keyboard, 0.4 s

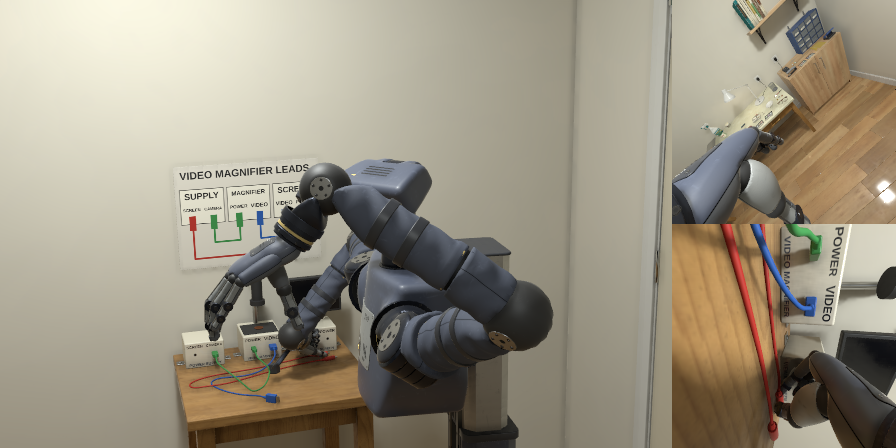R -73 869 2254, 65 61 45, -49 -12 87, 1, tips 11 34 125, 16 58 127, 6 43 74, -10 40 66, -21 39 59. L -126 392 1134, 0 100 0, 99 0 12, 96, tips 15 12 123, 21 -106 124, 4 -106 125, -13 -107 122, -28 -104 102. Base. Camera 880, -1 21 98, 100 3 0

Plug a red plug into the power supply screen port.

R> r2 x1 thumb 1 12 -5 index 3 -13 -5 middle 0 -1 -6 ring 0 0 -4 little 0 0 -3
